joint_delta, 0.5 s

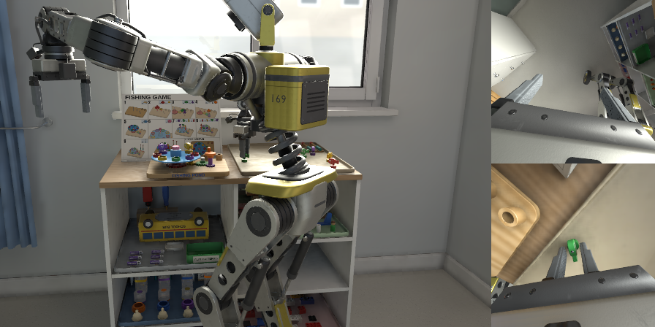R joints 65 70 -86 107 -104 75 26, 388 -337 800, 0 0 -100, 22 -97 0, 27. L joints 30 105 -16 108 107 -100 13, 310 465 1060, 0 0 -100, 0 -100 0, 110. Torso joints 385. Base. Camera -706 1015 1197, 61 -76 -24, -78 -63 1

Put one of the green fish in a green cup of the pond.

R526499465499504486503500 L499500502499500499500500 B500500500
